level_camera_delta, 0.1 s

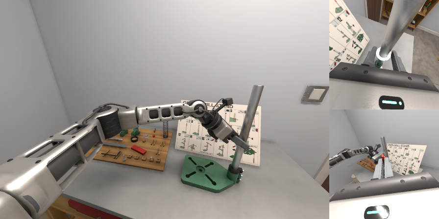R 397 78 144, -51 3 86, 86 0 51, 5. L 276 246 337, 82 57 -9, -11 -1 -99, 42. Base. Head 22 20. Camera 448, 0 34 94, 100 0 0

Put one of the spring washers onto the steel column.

R500500500500500500496 L499545499500500500490 B500500500
